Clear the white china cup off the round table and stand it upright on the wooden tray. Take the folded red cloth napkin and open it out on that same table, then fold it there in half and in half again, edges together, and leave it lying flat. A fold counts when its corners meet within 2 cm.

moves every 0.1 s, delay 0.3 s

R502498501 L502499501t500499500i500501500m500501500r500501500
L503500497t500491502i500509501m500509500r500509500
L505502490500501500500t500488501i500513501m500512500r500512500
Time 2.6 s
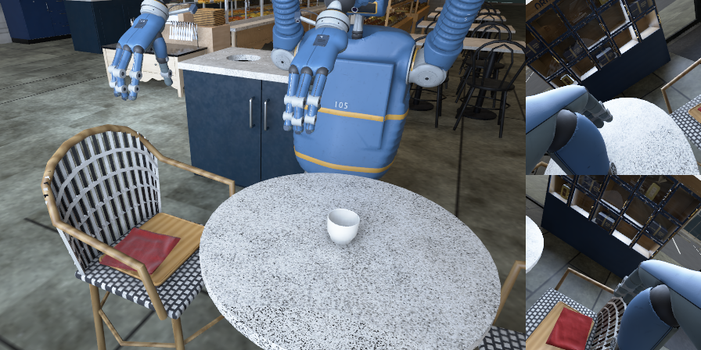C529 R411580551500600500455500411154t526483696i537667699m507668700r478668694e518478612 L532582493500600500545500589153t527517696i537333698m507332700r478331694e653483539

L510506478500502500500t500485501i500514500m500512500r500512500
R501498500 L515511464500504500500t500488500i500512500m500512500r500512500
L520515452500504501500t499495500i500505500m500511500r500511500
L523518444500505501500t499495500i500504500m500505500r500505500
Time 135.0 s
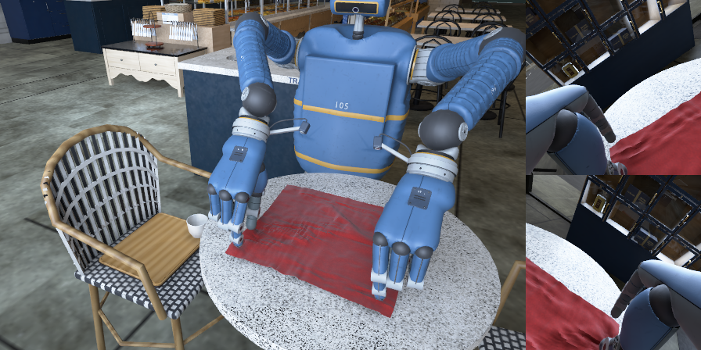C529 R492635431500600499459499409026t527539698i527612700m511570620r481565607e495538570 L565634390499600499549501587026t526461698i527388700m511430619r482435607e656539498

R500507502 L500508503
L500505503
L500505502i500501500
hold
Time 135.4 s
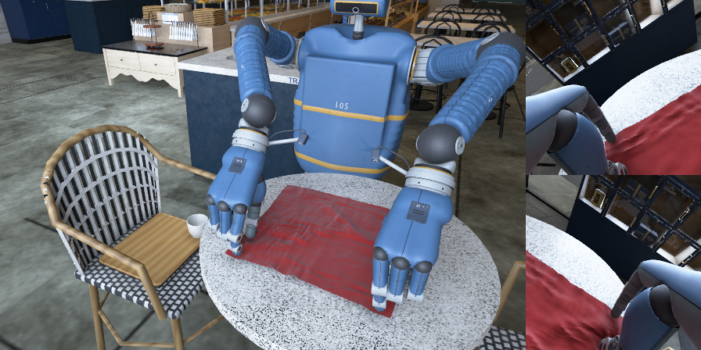C529 R492641432500600500458500409026t527539698i528611700m511570620r481565607e495540569 L566642390499600500548501588026t526461698i527388700m511430619r482435607e655541497

Li500502500
R501506503t499500500
Lt501500500
Rt499506500i500495500 Lt500495500i500506500
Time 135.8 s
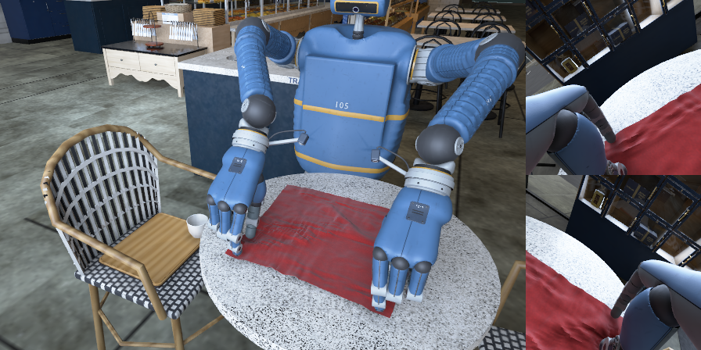C529 R492642432500600499458500409026t527539698i528611700m511570620r481565607e495541568 L566642390499600500548501588026t526461698i527388700m511430619r482435607e654542497

Rt500505500
Rt500506500i501494500 Li501506500
Rt500506500i501493500 Lt501494500i501507500
Ri501493500 Lt501494500i501507500
Rt500507499i501492499 L501506503t501494499i501508499
R501507504t500506499i501491499 Lt500493499i501509499
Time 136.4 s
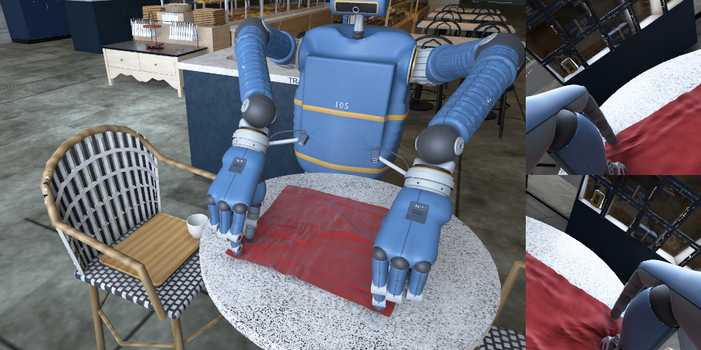C529 R492641431500600499458499409023t526541698i527609700m511570620r481565607e496541568 L566641390499600500548501588023t526460698i528392700m511430619r482435607e654542497

Rt500506499i501491499 Li501507499
Li501506500
Rt500503500i501493500 Lt500496500i501507500
Rt500503500 Lt500496500i501506500
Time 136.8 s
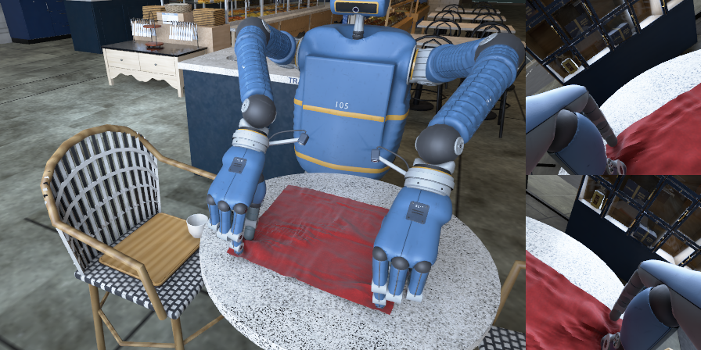C529 R492641431500600499458499409015t526546698i528603700m511570620r481565607e496541568 L566641390499600499548501588015t526455698i528398700m511430619r482435607e654542497

Rt500503500i501492499 Lt500496500i501508499
Rt500504500i501490499 Lt500495500i501509499
Lt500495500i501509499
Rt500504500i502490499 Lt500495500i501507500
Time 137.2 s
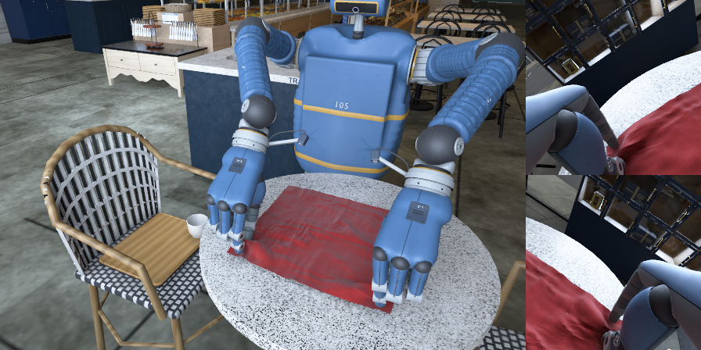C529 R491641431500600498458498409008t526551698i529599701m511570620r481565607e496541569 L566641390498600499548502588008t526450698i529403701m511430619r482435607e654542497

Rt500504500i502489498 Lt500494500i501507500
Ri502489498 Lt500494500i501508499
Rt499504500i501490498 Lt500494500i501508498
Rt500504500i501492499 Lt500498500i501505499
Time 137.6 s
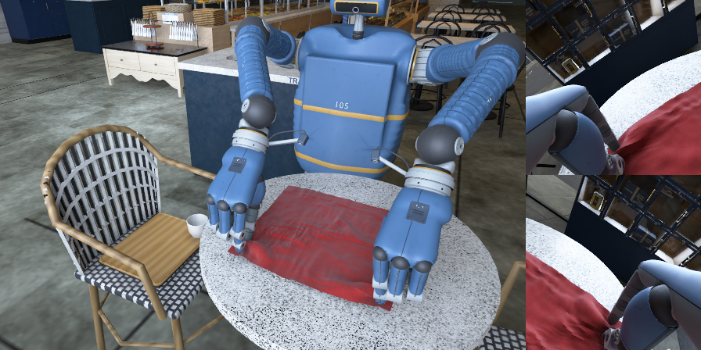C529 R491641431500600498458498409002t527555698i529595702m511570620r481565607e496541569 L566641390499600499548502588000t526446698i530410701m511430619r482435607e654542497

Rt500504500i501492499 Lt501490497i502514496m500500498r500500498
Rt500504500i501492498 Lt502481494i504524492m500501495r500500495
Rt500504500 Lt503474491i505529489m500501495
Rt500503499i501492498m500500499 Lm500500495r500500495
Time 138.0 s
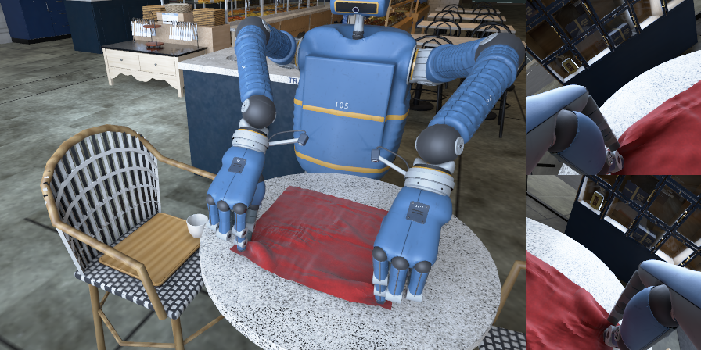C529 R491641431500600498458498409000t526560698i530588701m511570620r481565607e496541569 L566641390499600500548501588000t526442699i530412701m511430619r482435607e654542497

Rt501512496i503482494m500500496r500500496 Lm500500495r500500495
Rt502520493i505473491m500499495r500500495 Lm500500495r500500495
Rt502524491i505472489m500499495r500500495 Lm500500495r500499496
Rt502525491m500500495r500500495 Lm500500495r500499496
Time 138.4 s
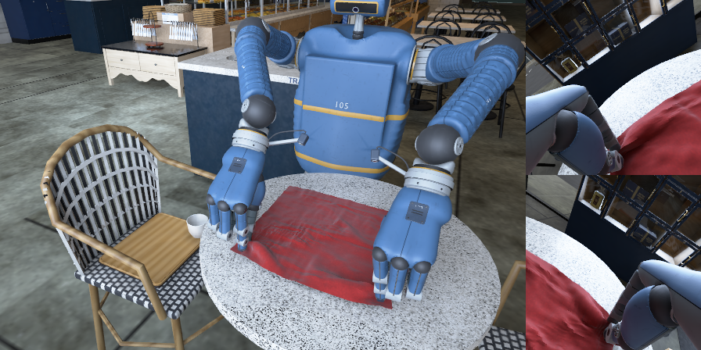C529 R491641431500600499458499409000t526562698i530588701m511570620r481565607e496541569 L566642391499600500548500588000t526441698i531417700m511431614r482435601e654542497

Ri504472489m500500495r500500495 Lm500500495r500499496
Rm500500495r500501496 Lm500499496r500499496
Rm500500495r500501496 Lm500499497r500498497
Rm500500495r500501496 Lm500498498
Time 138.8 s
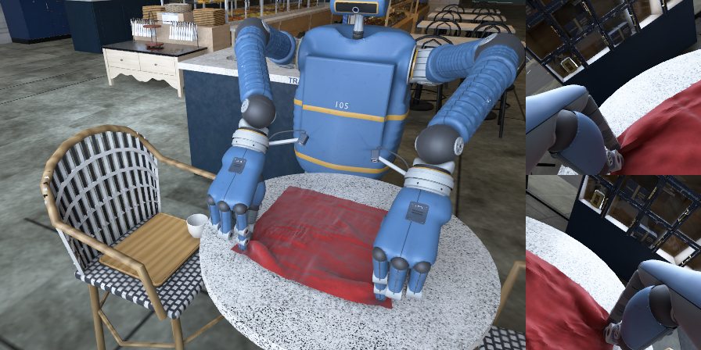C529 R492641431500600499458499409000t527563698i530586701m511569613r481565600e496541568 L566642391499600500548500588000t526441698i531417700m511431607r482434595e654542497

Rm500500495r500501496 Lm500498498r499498498
Rm500501496r500501496
Rr500502497
Rm500502498r500502498
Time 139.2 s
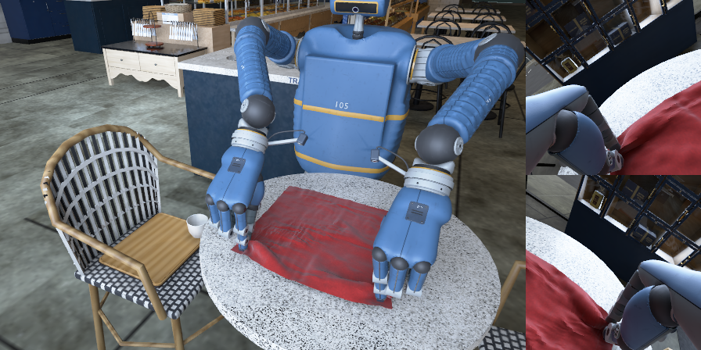C529 R491641432500600499458499409000t528562698i533586701m511569606r481566594e495541569 L566642391499600500548500588000t526441698i531417700m511429602r482432591e654542497

hold
hold
hold
hold
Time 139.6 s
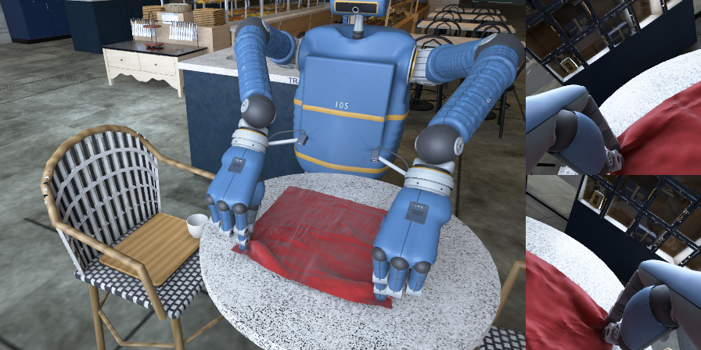C529 R491641431500600499458499409000t528562698i533585701m511571602r481569590e495541569 L566642391499600500548500588000t526441698i531417700m511428601r481431590e654542497

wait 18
R503502504e499515496 L502501503
R504497505e498511497 L502496504499500500500e499507498
R504492507500499501500 L503491506498500501500
R505486509498499501500 L504484508497500501500
R506477513494500503500 L506476513494500503500
R507471517492500504500 L507471516491500504500
R507473519491500504500 L508472518491500505500
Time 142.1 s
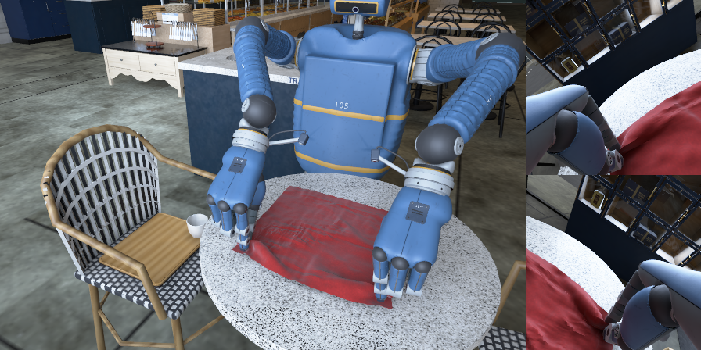C529 R492641432500600499458499409000t528562698i534585701m511572602r481569590e495540569 L566641391499600500548501588000t526441698i531417700m511428601r481431590e655541497

R507478517493500503500 L507478517493500504500
R504486511496500502500 L504486512496500502500
R502493506
hold
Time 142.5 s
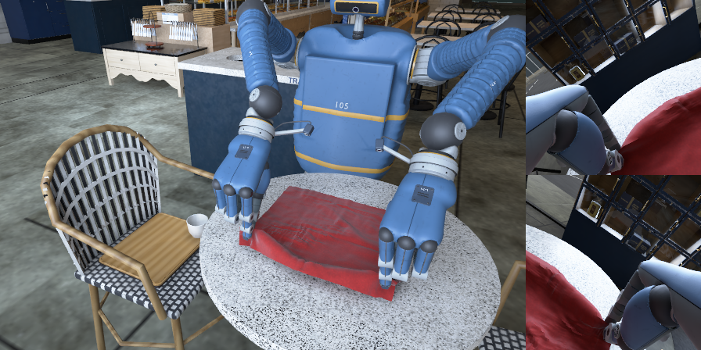C529 R494634435496600491458490410000t528562698i534585701m511572602r481569590e497526574 L568634394495599491548510587000t526441698i531417700m511428601r481431590e662530501

hold
R500498503500500500500
hold
hold
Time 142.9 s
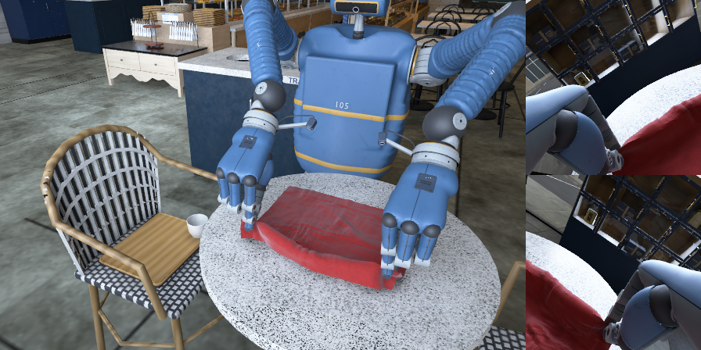C529 R494631437494599487459486410000t528562698i534585701m511572602r481569590e500520576 L569631396493599488547514587000t526441698i531417700m511428601r481431590e663524504

R500499502
hold
hold
hold
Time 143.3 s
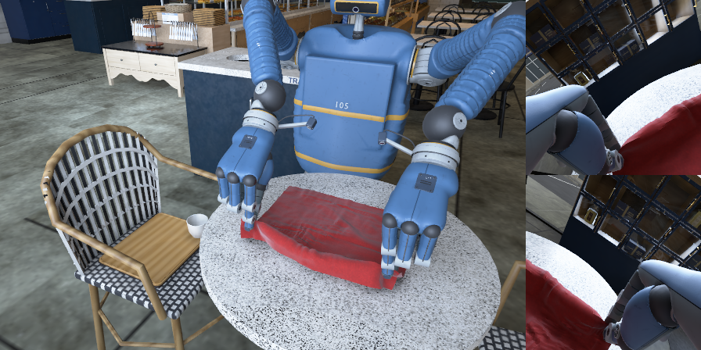C529 R494631438494599487459486410000t528562698i534585701m511572602r481569590e500519576 L569631396493599488547514587000t526441698i531417700m511428601r481431590e663524504

R500499501
L499499503
Le499513494
R500499502
hold
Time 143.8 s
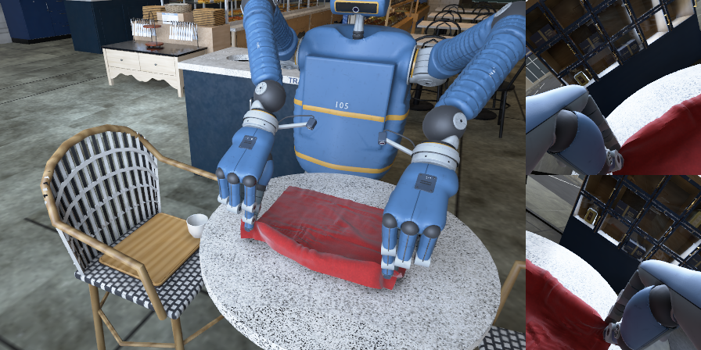C529 R494631437494599487459486410000t528562698i534585701m511572602r481569590e500520576 L569631396493599488547514587000t526441698i531417700m511428601r481431590e663524504

hold
hold
hold
hold
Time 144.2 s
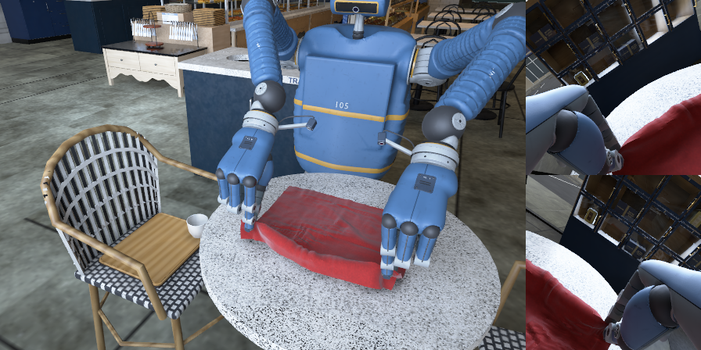C529 R494631437494599487459486410000t528562698i534585701m511572602r481569590e500520576 L569631396493599488547514587000t526441698i531417700m511428601r481431590e664525504

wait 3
Le492506497
Le485501500
Le479496502
Le475494503
Le475494504
Le475496503
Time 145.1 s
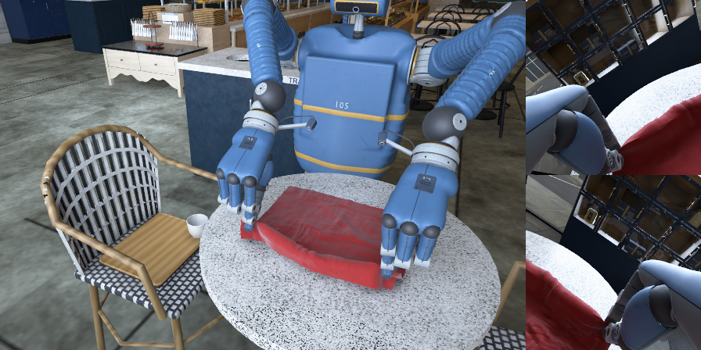C529 R494631437494599488459486410000t528562698i534585701m511572602r481569590e500520576 L569631396493599488547514587000t526441698i531417700m511428601r481431590e663524504

Le476498503
R501496503499500500500 L501495503499500500500e480497503
R503490507498500500500 L502489507498500501500
R505481512496499501500e504488506 L506481513496501501500
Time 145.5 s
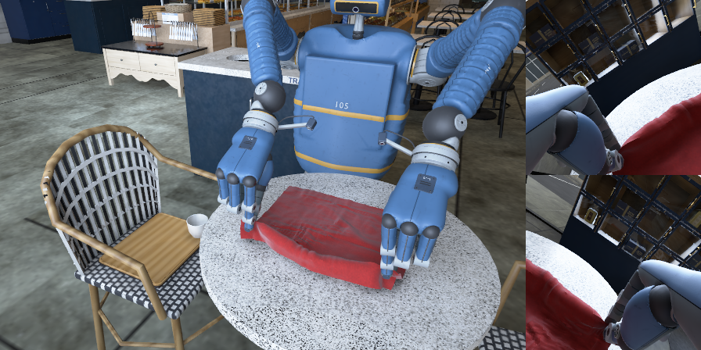C529 R494631438494599488459486410000t528562698i534585701m511572602r481569590e500520576 L569631397493599488548514587000t526441698i531417700m511428601r481431590e656519507

R509470518494498502500e512474512 L509471521494502503500
R511463523492497503500e522464517 L512465527493502503500
R514461529491497504500e533459520 L514464533492503504500
R515465533491497504500e534462522 L516467536492503504500
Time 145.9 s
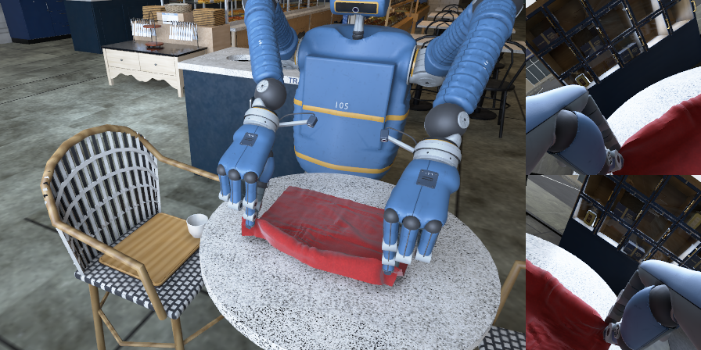C529 R495629439494599485459484410000t528562698i534585701m511572602r481569590e501517578 L570628398491599486548517586000t526441698i531417700m511428601r481431590e651513511

R516473536492498503500e515469523 L517474537493503503500
R516480538493498503500e484479524 L517479538494502503500
R517487541493498502500e465486524 L518485540494502503500
R519491544493497502500 L520490544494503504500
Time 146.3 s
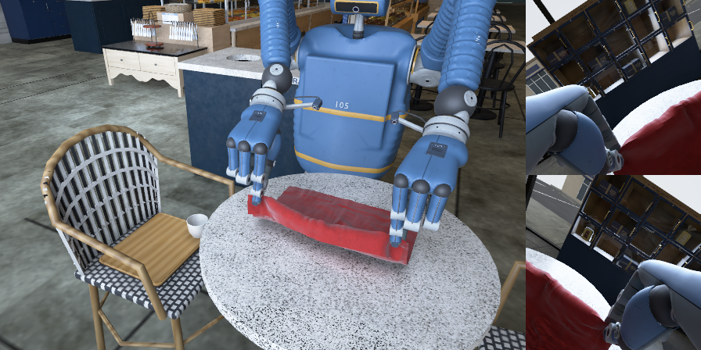C529 R500616447491596474463472411000t527562698i534585701m511572601r481569590e512502586 L575617407484596476549528582000t526441698i531417700m511428601r481431590e641497525

R521497545492497502500 L522497546494503504500
R523503545492497503500 L523504547494503504500
R523511544492497503500 L522513546494503504500
R522518543492496502500e475512499 L521519545494504505500
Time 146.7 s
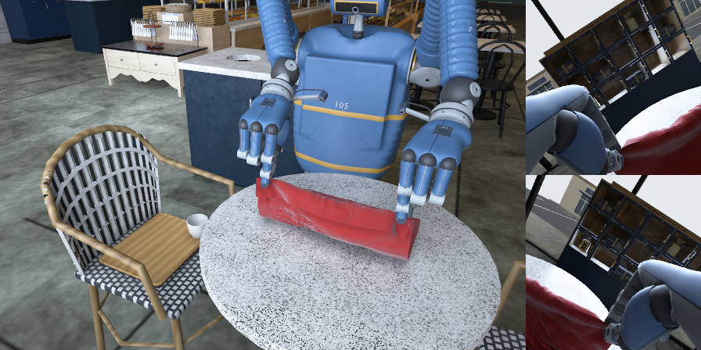C529 R505612459488593465467463413000t527562698i534585701m511572601r481569590e504494595 L581611418479592468550538578000t526441698i531418700m511428601r481431590e630488539

R520523542492496502500 L521525543493504505500
R519527540492497502500 L520529542494504505500
R518531538492497502500 L518533540494504504500
R517533535492497502500 L517536537494504505500
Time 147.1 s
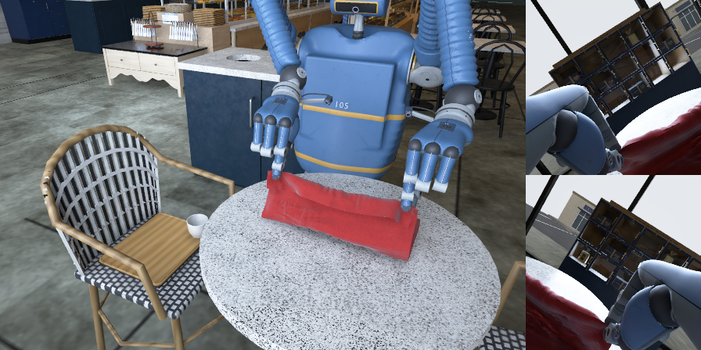C529 R512615472485588455472453417000t527562698i534585701m511572601r481569590e495494600 L588614432472588461549548573000t526441698i531418700m511428601r481431590e626485545

R514533531493497502500e495531474 L514536533494503504500
R512530527493498502500e501529473 L513534528495503504500
R510525521495499502500e521517475 L510528523496503503500
R508519517496499501500e548503477 L508522518498503503500
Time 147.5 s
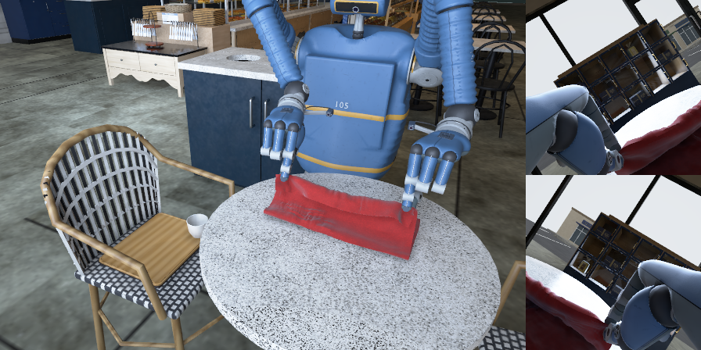C529 R518624483485583446476444421000t527562698i534584701m511572601r481569590e490500596 L594623443466582454549557566000t526441698i531418700m511428601r481431590e626490538

R506516513497499501500e575492479 L506518515499502502500
R505513512498500501500e589491481 L505516513499502502500
R504511511498500502500e587496483 L504514513498502502500
R501507508e564500488 L503510510
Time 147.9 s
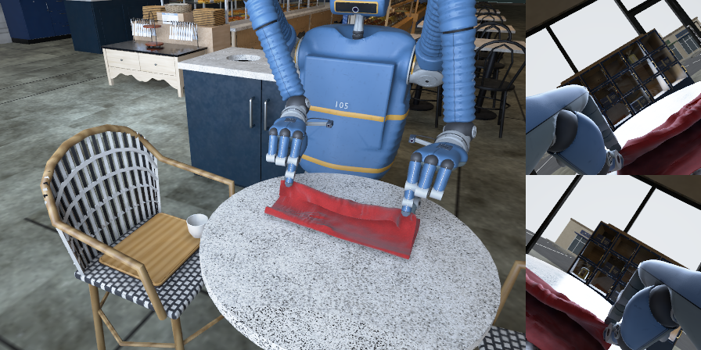C529 R522632489485578440479438424000t527562698i534584701m511572601r481569590e495506588 L598631450462578450548562562000t526441698i531418700m511428601r481431590e628498528

hold
R499500502
hold
hold
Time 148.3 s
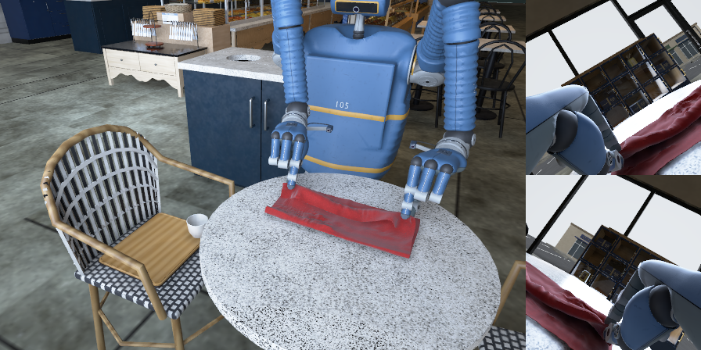C529 R524636492485577438481436426000t527562698i534584701m511572601r481569590e520503583 L599635453460576449548565560000t526441698i531418700m511428601r481431590e630503523

hold
hold
hold
hold
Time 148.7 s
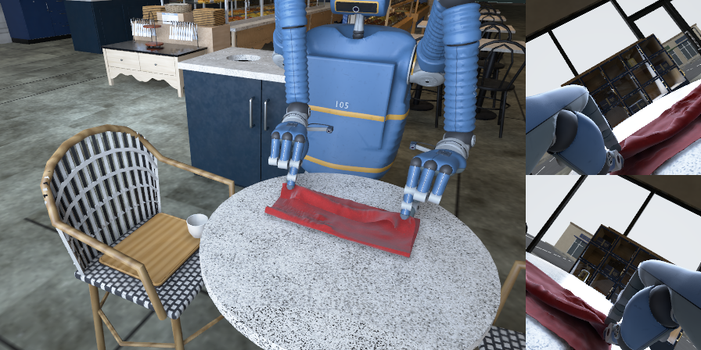C529 R523636492484577438481436426000t527562698i534584701m511572601r481569590e524503582 L599636453460576449548565559000t526441698i531418700m511428601r481431590e630504522

R500498501 L500498500
hold
hold
hold
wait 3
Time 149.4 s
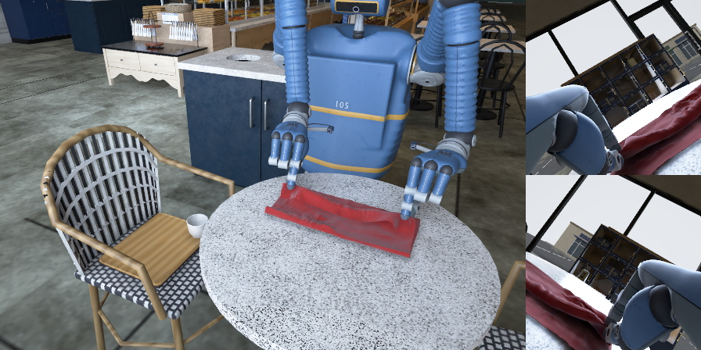C529 R523636492484577438481436426000t527562698i534584701m511572601r481569590e525503582 L599636453460576450548565560000t526441698i531418700m511428601r481431590e630504522

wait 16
R499498500501501500500e493502500 L500498500501499500500
R500498499502501499500e486500502 L500498498503499499500
R500498498505502498500e481497505 L500498496505498497500
R501498498507502498500e480494508 L500498494506498495500
R501498498507502498500e479494507 L501497494505498495500
R501498498506502498500e480497506 L502497495504498496500
L501497497
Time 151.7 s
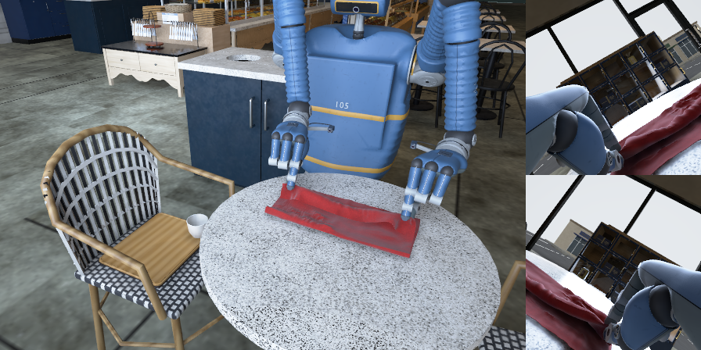C529 R523636492483578440479438425000t527562698i534584701m511572601r481569590e522502583 L599636452461578451548563562000t526441698i531418700m511428601r481431590e630503523

hold
L500498501501499499500
hold
hold
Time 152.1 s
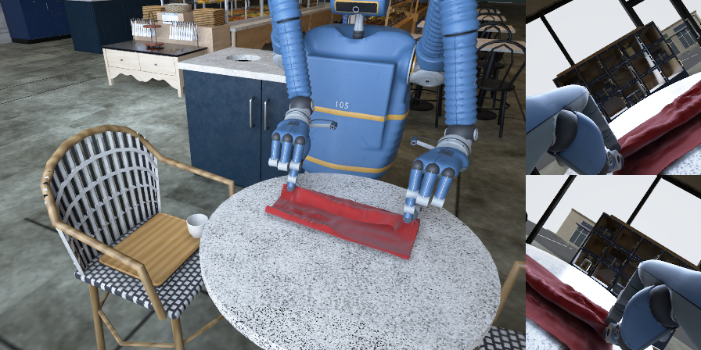C529 R524636491483583446476444421000t527562698i534584701m511572601r481569590e516500586 L600636450465582455549557566000t526441698i531418700m511428601r481431590e629500527

hold
R499497501t502524492i501474490e491504499 L499497501
R499496501t501513495i499486494m500499504r500499504e485504499 L499496501t502486495i502512495m500501504r501501504
R500495501t501493499i497509499m500499509r500498508e480505500 L499495501t501505499i499489500m500503511r501504510
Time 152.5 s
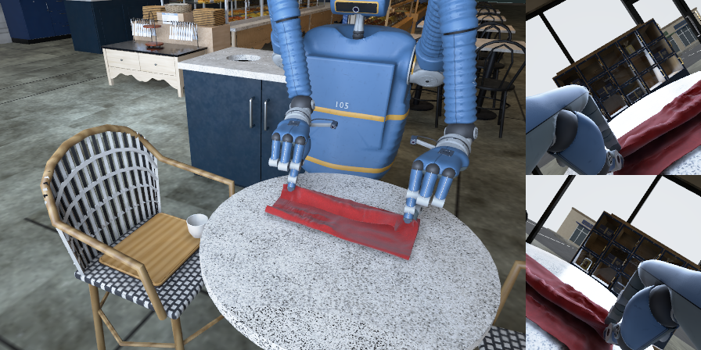C529 R524636491484583447476444421000t527562698i534584701m511572601r481569590e516500586 L600636450466583455549556567000t526441698i531418700m511428601r481431590e628499527

R500495502t501479500i497522501m500497513r500495512e479505500 L500494502t501519500i497476501m500501511r500501511
R500494502501500499500t502478500i497528499m500498512r500497511e478504503 L500494502500500499500t500522501i496473500m500500510r500501509
R500492502502499499500t500484500m500500509r500499508e477500506 L501492502502500498500m499500508r500501508
R501486503506500498500t500495500i499508499m500501503e472492516 L500486504505500496500t500505500
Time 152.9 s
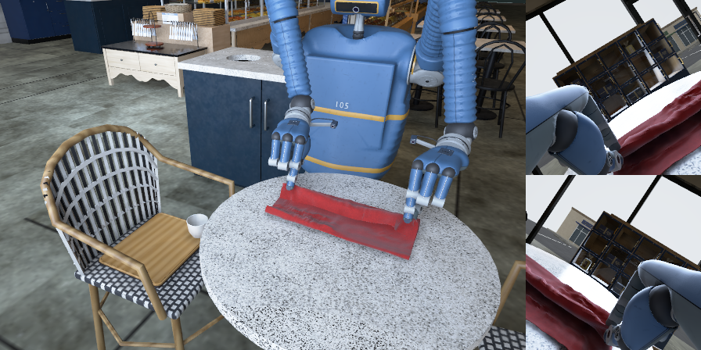C529 R524635491484583447476444421000t525559698i530584701m511571606r481567594e513500587 L600636450466583455549556567000t526441697i531416700m511430606r482433594e628498528

R501480505511500497500m500501502e468484526 L501479505509500494500i500498500m500500503
R502473505515500495500t500501500e469476536 L501472506512500491500
R502468504518499494500e483469541 L500467505515500489500m500500501
R500464501520499494500 L499464501516500487500
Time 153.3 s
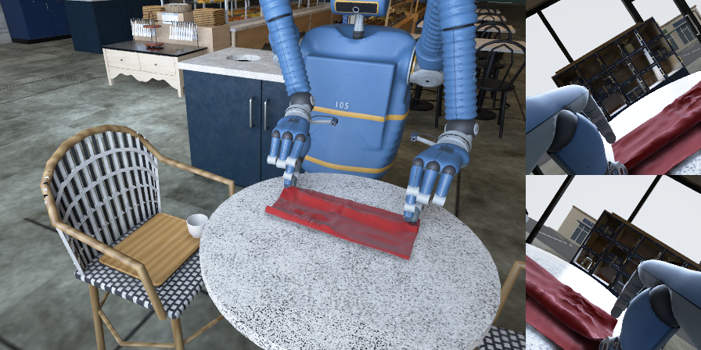C529 R524634491484584449476446419026t526538698i528611700m511569619r481565606e506499589 L600634450467584457550554568026t526462698i527389700m511430618r482435606e628496531

R499462496520499493500 L498462497517500486500
R499466495518499494500e546466528 L498466495515500488500
R500472495513500495500e555474518 L499472494511500490500
R500477495509500497500e557482510 L499478495507500493500e536490504
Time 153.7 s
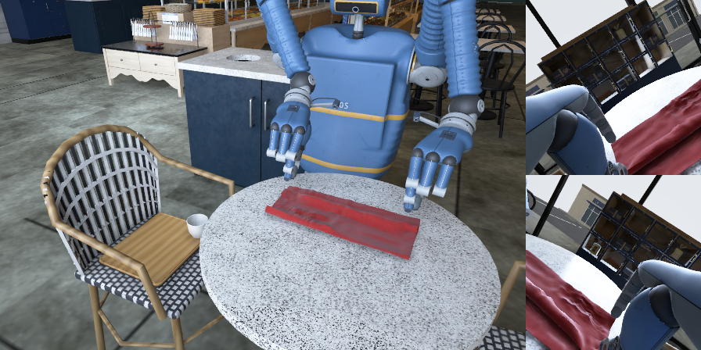C529 R524626493488593465473464411026t526539698i528611700m511570620r481565606e501490602 L600626453476593471555537574026t526462698i528389700m511430620r482435607e630484545

R498481496507501498500e543491505 L498484499506500495500e534496498
R497483496506501498500e527496502 L497485499506500496500e536499494
R498483495505500498500e510500499 L497483495505500496500e532501492
R499483494505500498500e490503497 L497481492504500496500e511501495
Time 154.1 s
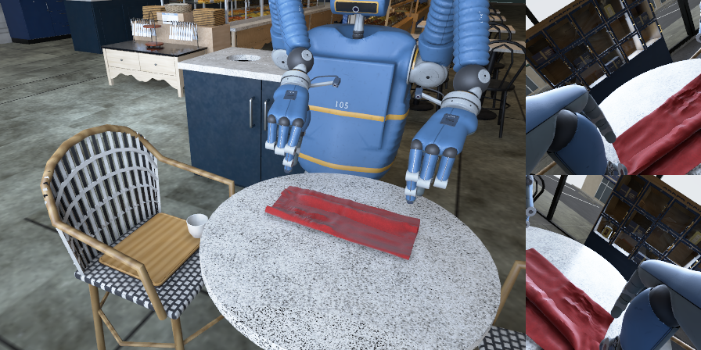C529 R524618492495598483472482406026t526539698i527611700m511570620r481565606e516479610 L600618452488598486559518579026t526462698i528389700m511430620r482435607e643476553

R500484495506499498500e475505496 L498482492504499496500e490501499
R499489498505500498500e475506495 L499487496503499497500e482501500
Re482506495 Le488502498
hold
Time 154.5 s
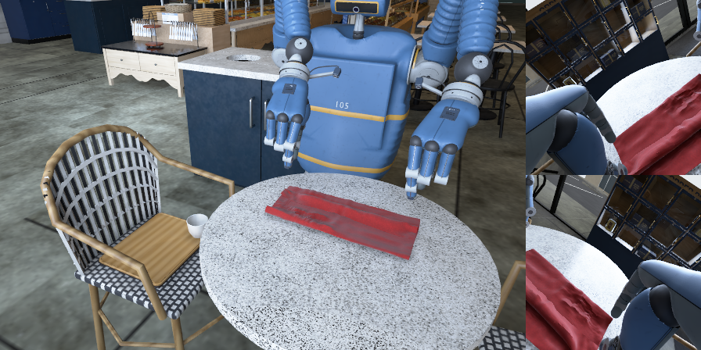C529 R523613491497599490471490405026t526539698i527611700m511570620r481565606e522478612 L600614451493600493560510579026t526462698i528389700m511430620r482435607e653474553

R501497502
hold
hold
hold
